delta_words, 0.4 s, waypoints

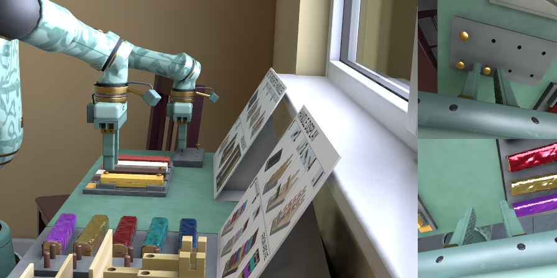R -182 333 1336, 0 100 0, -2 0 -100, 39. L -60 418 1899, 0 100 0, -2 0 -100, 22. Camera 460, 1 21 98, 100 -4 0

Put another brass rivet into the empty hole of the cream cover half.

R right 0 L right 1 up 4 close 22
